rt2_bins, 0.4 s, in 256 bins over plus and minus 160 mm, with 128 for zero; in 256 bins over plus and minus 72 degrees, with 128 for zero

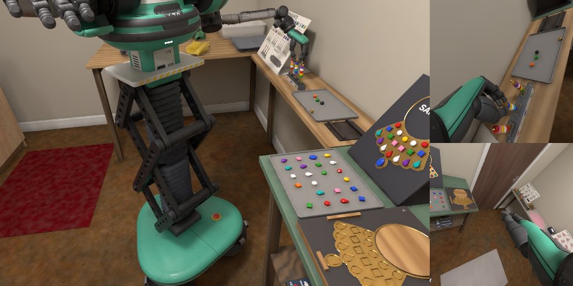R 342 -378 1263, 0 0 -100, 100 0 0, 30, tips 55 104 74, 27 143 97, 5 153 102, -18 145 97, -40 123 85. L 107 689 919, 0 0 -100, -96 -28 0, 7, tips 15 -34 124, 21 -57 126, 4 -54 124, -13 -50 122, -28 -52 109. Base. Camera 799 -507 1334, -62 57 -55, 70 72 -4

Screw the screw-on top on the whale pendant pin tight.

0 128 128 128 128 128 128 177 128 128 128 128 128 128 128 128 128 128 128 128 128 128 128 130 129 127 128 128 96 255 128 130 129 128 129 128 128 129 128 128 128 128 128 128 128 128 128 128
